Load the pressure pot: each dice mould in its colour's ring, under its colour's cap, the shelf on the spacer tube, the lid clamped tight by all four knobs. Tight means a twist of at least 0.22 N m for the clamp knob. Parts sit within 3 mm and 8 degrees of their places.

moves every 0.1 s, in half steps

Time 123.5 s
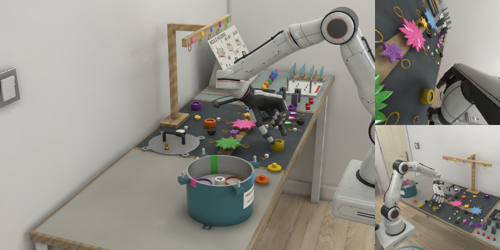C521 R581681679545583466561500579042t521523676i521610678m509562605r486557594l470555585e616573636

R502528500t500511500i500489500
R502516498t500509500i500489500
Rt500509500i500489500
Rt500499500i500499500
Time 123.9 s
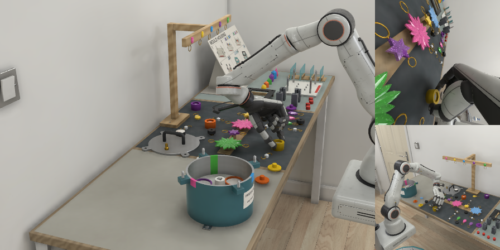C521 R581686679545583466561500579023t521535677i521598679m509562605r486557594l470555585e614574637

Rt501504499i501494498m500500498r500500498l500501498
R502500500t502510497i502488496m500499495r500500496l501500496
Rt502513497i502486496r500500496l501501496
Rt502515497i502486497m500500495r500500496l501501496
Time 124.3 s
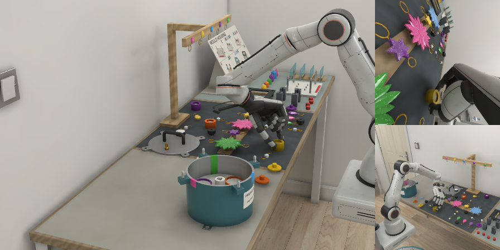C521 R581686679545583466561500579022t521535676i522596677m509561600r486557590l470556581e614574637

Rt501514497m500500495r500500496l501501496
Rr500500496
Rm500500496r500501496l500501497
R502494500m500500496r500501496l500501497
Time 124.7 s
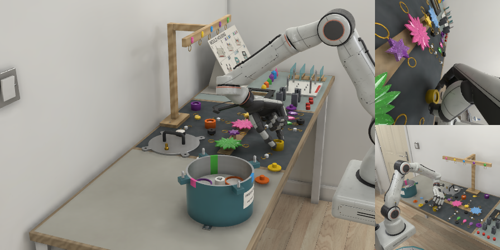C521 R581686679545583466561500579021t521536676i522596678m510562595r486558585l470557577e614574637

R502472498
R501446496m500501496r499501496l500501497
R497436483500508502500
R491444464500520500500
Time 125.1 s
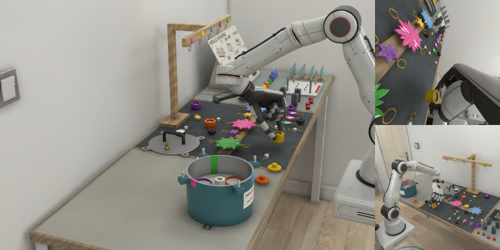C521 R580675677542583464564500577022t521536676i522596678m510563591r486559581l469559573e618571635

R479452433500536500500m500502498r500502498l500501498
R468458404500550500500
R461464390498556500500
R456466385496558501500
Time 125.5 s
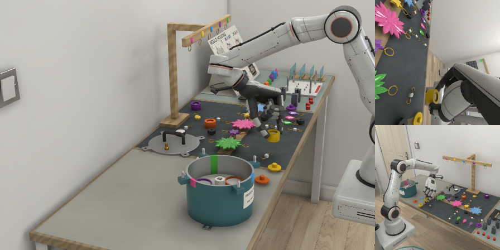C521 R571667655526584453587500549023t521536676i522596678m510564589r486560579l469560572e618571633

R453468387496556501500
R451466386496552499500
R449464386496546499500
R447462389496542501500
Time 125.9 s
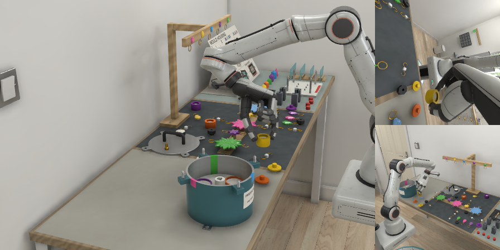C521 R559660631508585447599500514023t521536676i522596678m510564589r486560579l469560572e617571630

R444460391494536501500
R442458393494530501500
R442458391496524501500
R441458388496518501500
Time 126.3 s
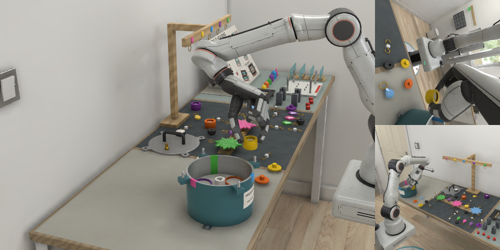C521 R546651607497584446600500494023t521536676i522596678m510564589r486560579l469560572e615571625

R439464386496512501500
R439474386496508501500
R442484382496506501500
R446492383
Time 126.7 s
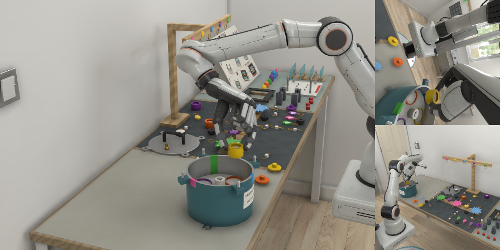C521 R534647585496584446599498490023t521536676i522596678m510564589r486560579l469560572e606576618

R450504392495504503500
R460516406
R472532435
R486544467
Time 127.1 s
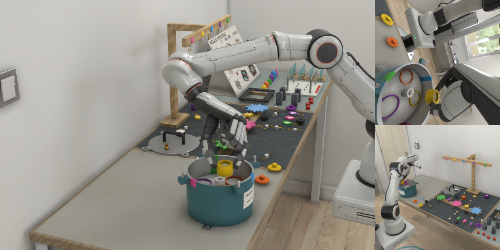C521 R525651565495584446599498489023t521536676i522596678m510564589r486560579l469560572e597584611

R496552489
R500552498
R502534500
R502514500
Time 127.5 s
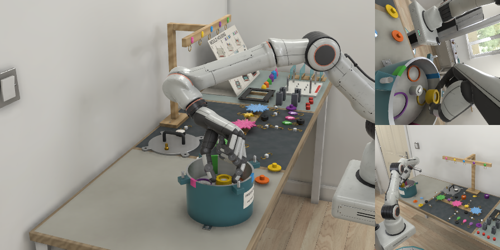C521 R525661563494583444599499488023t521536676i522596678m510564589r486560579l469560572e596585611

hold
hold
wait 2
R502514502
R500528502
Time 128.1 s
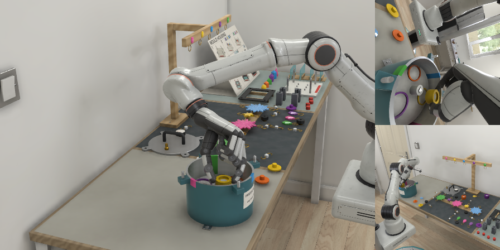C521 R524662563494583444599500488023t521536676i522596678m510564589r486560579l469560572e595585611

R500532502
R502524500
R504514501
hold
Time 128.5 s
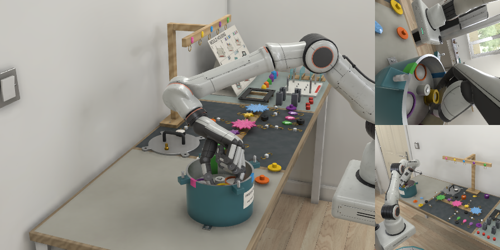C521 R524668563494583444599499488023t521536676i522596678m510564589r486560579l469560572e594587610

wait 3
Rt501507499i501493499
Rt499500500i500499500
Rt500499500i500501500
Rt500498500i500501500
Rt500498500i500502500
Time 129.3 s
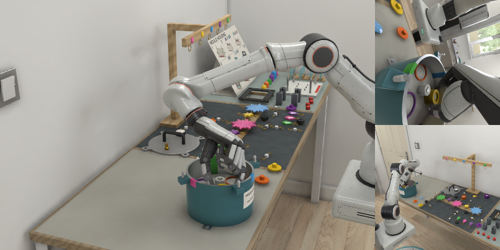C521 R524668563494583444599499488026t521534676i522598678m510564589r486560579l469560572e594587610

Rt500498500i500502500
Rt500497500i500503500
Rt500498500i500503500m500499503r500499502l500499502
Rm500498509r500499505l501498505
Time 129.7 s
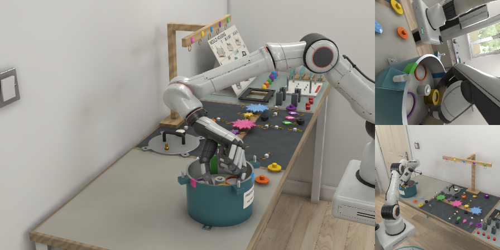C521 R524668563494583444599499488030t521531676i522601678m510564589r486560580l469559572e594587610

Rt500499500i499502500m500497510r500498505l501496506
Rm499498510r500498509l501498507
Ri500501500m499500508r500499506
R502482500m500500503r500500505l500500504
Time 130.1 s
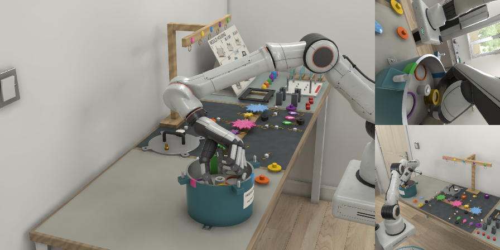C521 R524668563494583444599499488031t521530676i521603678m509561603r486558589l469556581e594587610

R502454500m500501503r500500503
R505434505500502500500m500500502r500500503l500500502
R508432510r500500503l501500502
R522438525501504496500r500500502l501500502
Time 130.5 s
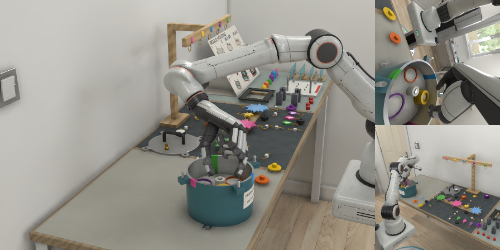C521 R525655565493583444599499487031t521530676i522603678m509561605r486558593l469556583e597584611

R543452549500506488500
R564466576499510484500
R575482593500512482500
R581496604501510484500
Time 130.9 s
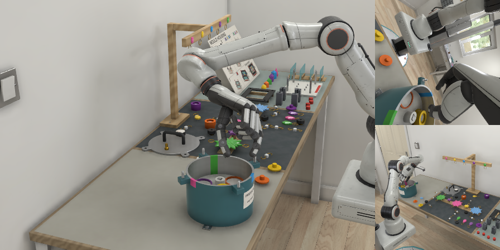C521 R539649582497583445597489478031t521530676i522603678m509561605r486558594l470556584e607576618

R580510608500506488500
R576520609502502492500
R570528608503498496500
R570536612504494501500
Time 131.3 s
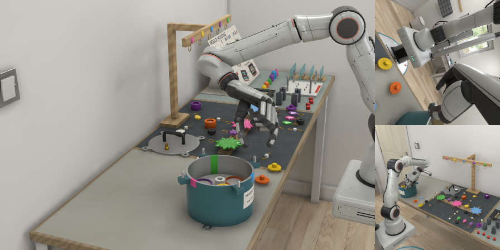C521 R554653605497583444596487476031t521530676i522603678m509561605r486558594l470556584e617570625

R567542613503490505500
R568546611501490506500
R564550607501488506500
R558556597503488507500
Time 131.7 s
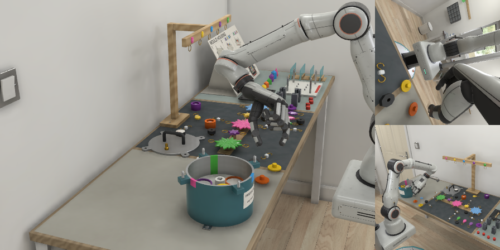C521 R567663629496582443598493483031t521530676i522603678m509561605r486558594l470556584e623568631

R543558572503490505500
R529560549502492502500
R514558523
R505546505
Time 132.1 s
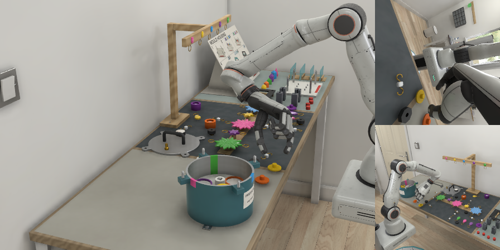C521 R572676637497582443599495487031t521530676i522603678m509561605r486558594l470556584e621570635

R502524500
R502506500
hold
hold
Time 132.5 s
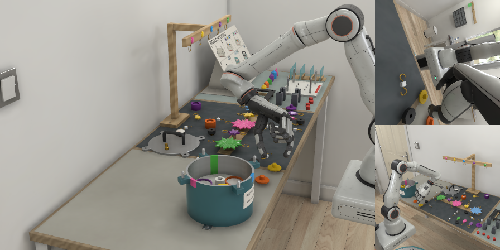C521 R572678637497582443599495487031t521530676i522603678m509561605r486558594l470556584e620570635

hold
hold
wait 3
R502518500t500504501i499495500
R502538500502500500500t500510501i499489500
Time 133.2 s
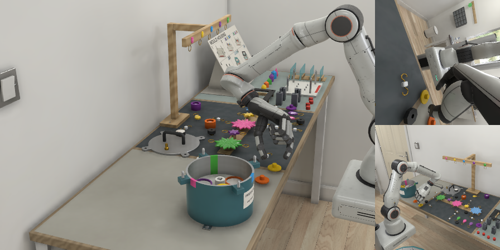C521 R572681637497583444599495487028t521532677i521601678m509561605r486558594l470556584e619571636

R502538498t500511500i500488500
R502528498t500513500i501487500
R502516500t500512500i501486500
Rt500510500i500494500
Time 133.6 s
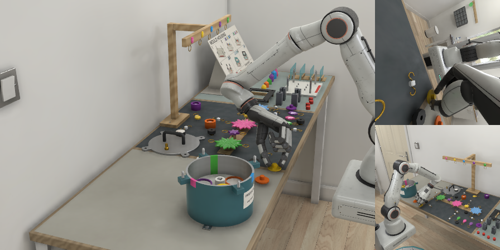C521 R572687637497583444599495487005t521547677i522585679m509561605r486558594l470556584e617572637

Rt500505500i500494500
Rt501502499i501496499
Rt501504498i501492498m500500497r500500497l500500498
Ri501493498m500499495r500500496l501500496
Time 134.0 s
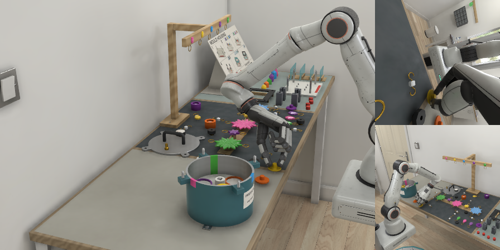C521 R572686637497583444599495487003t521548677i522582678m509562604r486558592l470556583e617572637

Rt500507498i501493498r500500496
Rt500506499i501495499m500500495r500500496l501501496
Rr499501496
Rm500501497l500501498
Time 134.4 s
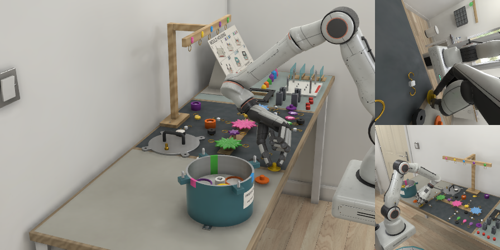C521 R572686637497583444599495487002t521548677i523581678m509562598r486558587l470557578e617572637

hold
hold
R502474500
R500446498500502500500
R492434488
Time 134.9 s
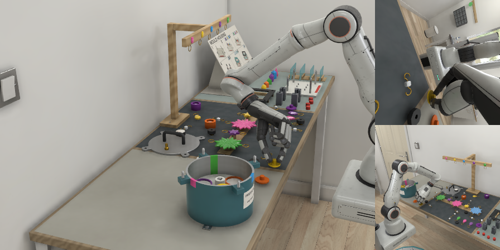C521 R572683637497583444599495487002t521549677i523581678m509562597r486558586l470557578e619571636

R479434471500504500500
R461432449500508500500
R447432430498510500500
R435434416498510500500t501505499m500500499
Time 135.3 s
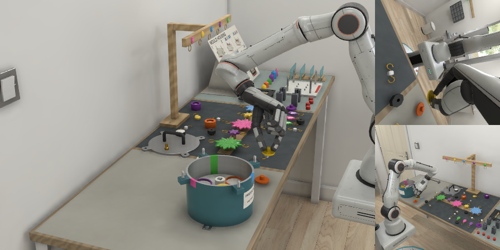C521 R564666627493583445598496481001t521549677i523581678m509562597r486558586l470557578e622568631

R434440413498510500500i500495498r500501499
R434444411498508502500t501506498m500500498r500501498l500500499
R434446409498508502500t501505498
R434450409498508502500t501506498
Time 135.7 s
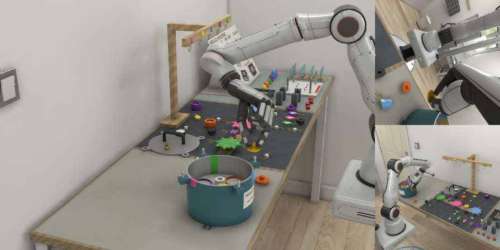C521 R549654608491584446597495476001t522549677i523580678m509562596r486559585l469557577e618570626

R435454406
R438462400
R440468394
R444478393
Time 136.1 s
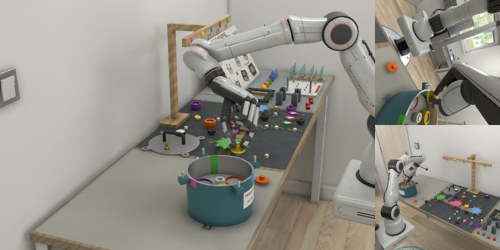C521 R535646586491584447596494474001t522549677i523580678m509562596r486559585l469557577e610574620

R448488394495500503500m500500498r500501499l501500499
R457500408
R467512430
R482524460
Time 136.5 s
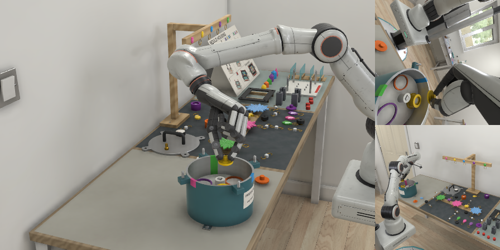C521 R526646566491584446597494475001t522549677i523580678m509563594r486560584l469557576e600581613

R491532482497500504500
R499524496
R502510500
hold
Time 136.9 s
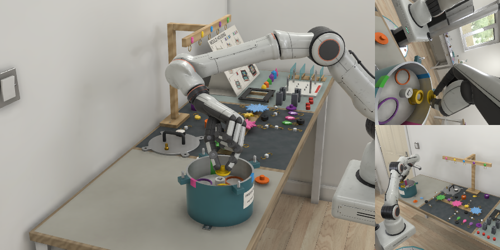C521 R524651563491583445597495475001t522549677i523580678m509562594r486560584l469557576e599582612

R502500502t500505499i500497499m500500501
Rr500499501l501500501
Rm500500502
R504502501
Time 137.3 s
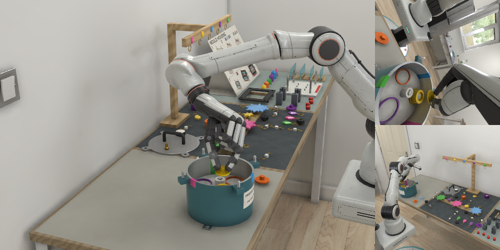C521 R524651563490583445597495475001t521549677i523581678m509563595r486559584l470557577e599582612

R504522501
R502544500500502502500
R502550500
R504540501
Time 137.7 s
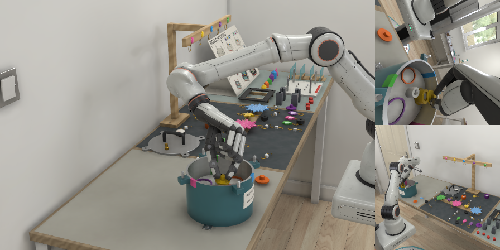C521 R524659563489583445597496474001t521549677i523581678m509562596r486559585l470557577e598583612

R502522500
hold
hold
R504498503
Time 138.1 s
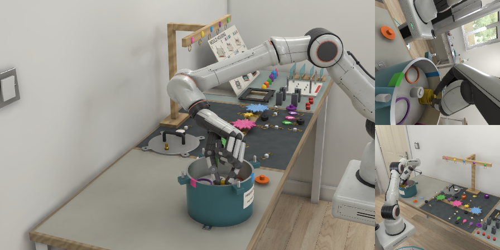C521 R524662563489583445596496474001t521549677i523581678m509562596r486559585l470557577e598583612

hold
hold
hold
hold
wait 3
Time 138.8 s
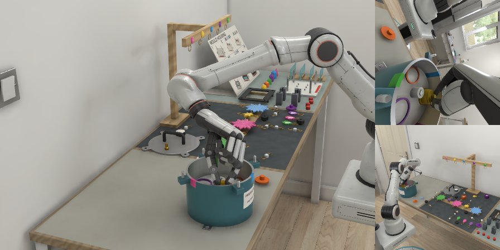C521 R524663563489583445596496474001t521549677i523581678m509562596r486559585l470557577e598583612

R504496503t500502500i500498500
Rt499500500i500499500
Rt500499500i500501500
Rt500498500i500502500
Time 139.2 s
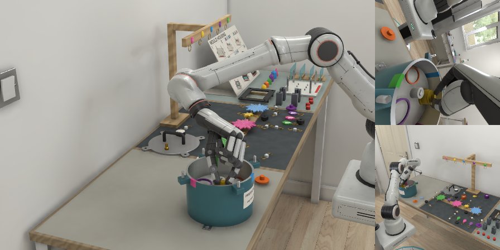C521 R524662564489583445596496474003t521548677i523582678m509563596r486559585l470557577e598583612

Rt501498500i500503500
Rt500497500i499503500
Rt500492500i499509500m500500503r500500503l500499502
Rt500488500i499514500r500500504
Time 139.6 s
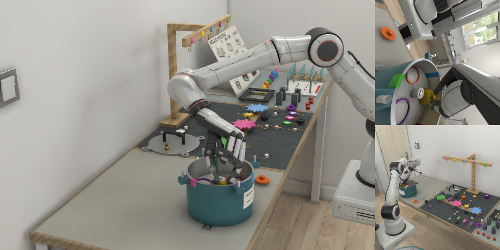C521 R524662564489583445596496474011t521543677i522587678m509563598r486559586l470557578e598583612

Rt500484500i499518500m500500503r500501505l500499502
R502498500t500483500i499519500m499500503r500500503l500500502
Rt500484500i499517500m499500503r500500503l500500502
Ri500511500m500500503l501500502
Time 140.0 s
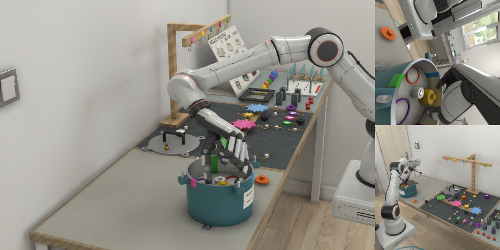C521 R524662564489583445596496474042t521523677i521610678m508563602r486559591l469556581e598583612

Rm500500503r500499502l501500502
Rm500499503r500499502l501500502
Rl500500503
Ri500503500
Rm500500501r500499501
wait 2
Ri499504499
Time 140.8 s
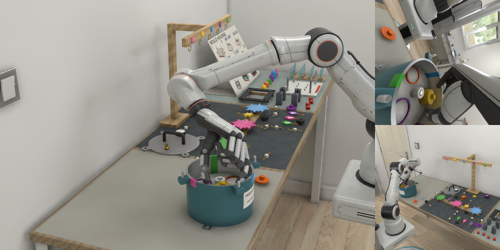C521 R524662564489583445597496474046t521519677i522612678m509562606r486557594l469556584e598583612

R504484501
R504460501
R504444513499496506500
R503448537497490516500
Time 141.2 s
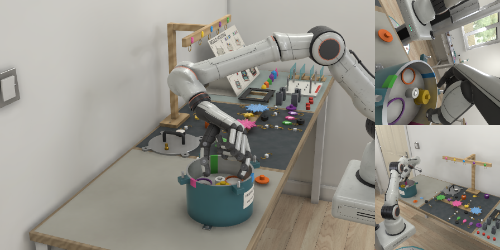C521 R524656564488582445597497475048t521519677i521615677m509562606r486557594l469556584e600581613

R500456573493482527500i500498501
R499466606490474539500
R498480622491466547500
R499488628494460552500
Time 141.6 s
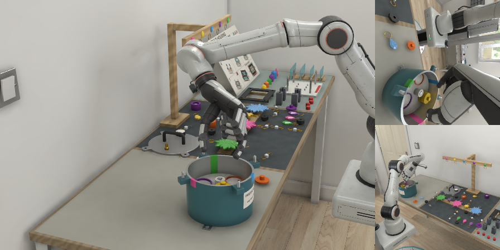C521 R523648581479575437598519489047t521519677i521614678m509562606r486557594l469556584e608575620

R498496622498458553500
R496502611502456551500
R494508603505452548500
R493510596507450546500
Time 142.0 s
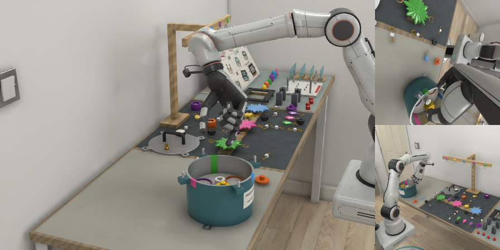C521 R521647608475562425578558522047t521519677i521613678m509562606r486557594l469556584e615571626

R494512593507450544500
R494512591509450545500
R493510586512450541500
R493510586514446542500
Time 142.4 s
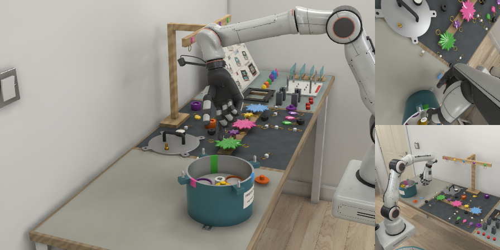C521 R520650625483558420547576545047t521519677i521613678m509562606r486557594l469556584e618570630

R493510586516446542500
R493510588517446540500
R493508586517448536500
R493510588521448537500
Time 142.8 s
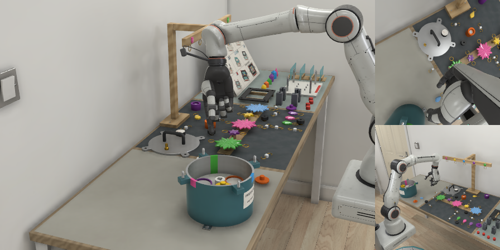C521 R519652643499563422501578563047t521519677i521613678m509562606r486557594l469556584e619570634

R492508590523446537500
R493508595524446535500
R493512605526448534500
R493512615526450534500
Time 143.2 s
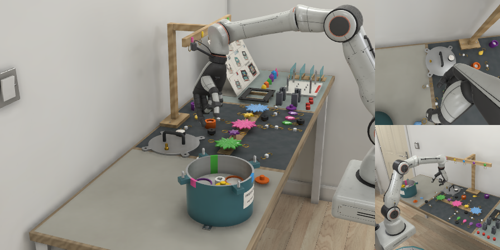C521 R517656667512577438450559563047t521519677i521613678m509562606r486557594l469556584e620571639

R493512619526454532500
R494514623529458530500
R494514623527464528500
R496514624527468528500
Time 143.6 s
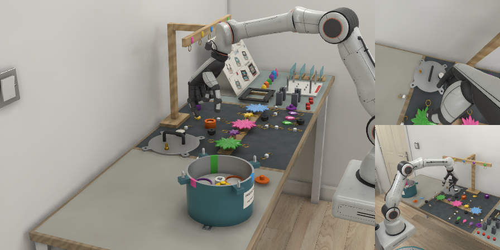C521 R515659695512590458420534550047t521519677i521613678m509562606r486557594l469556584e618575647

R496516624529470526500
R496514624530472524500
R496514624530474522500
R497516626534476523500
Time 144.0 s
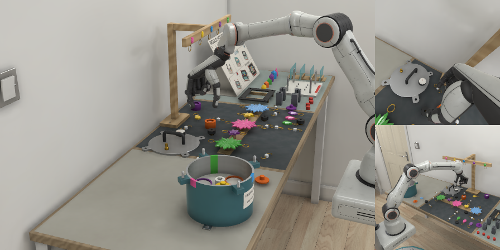C521 R514663723504598479407511534047t521519677i521613678m509562606r486557594l469556584e617581658

R496516622535478521500
R496516624535480519500
R495518626537480518500
R494518621540480516500
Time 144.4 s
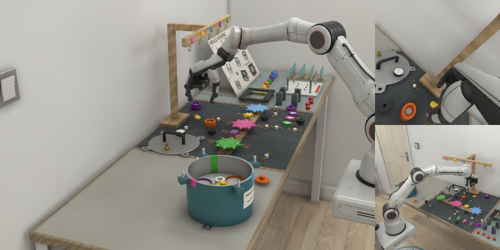C521 R512666747493600500402493520047t521519677i521613678m509562606r486557594l469556584e615590669

R491520618544480513500
R488524620547478507500
R487526607549474498500
R484530591553472488500
